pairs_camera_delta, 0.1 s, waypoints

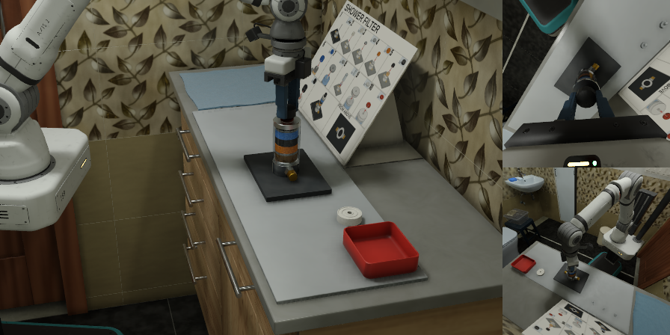R 75 -121 1484, 1 89 46, 54 -39 75, 35. Base. Camera 1604, 0 -89 -46

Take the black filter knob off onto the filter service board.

position x=+0 y=-4 z=+0 rotation rx=+0.0 ry=-0.5 rz=-0.2 grip=-11 | base forward=-1 left=+0 turn_left=+0.0
